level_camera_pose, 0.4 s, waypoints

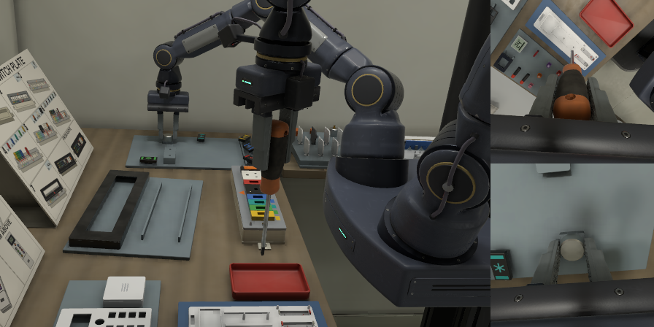R -184 496 1367, 0 100 0, -99 0 -10, 28. L 54 248 627, 0 100 0, 73 -1 69, 33. Base. Camera 529, 3 38 92, 100 -7 0
R454624592500600500401500490028 L513562407500600500573499569033 B500500500

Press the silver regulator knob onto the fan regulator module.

R454620592500600500401500490000 L513562407500600500573499569000
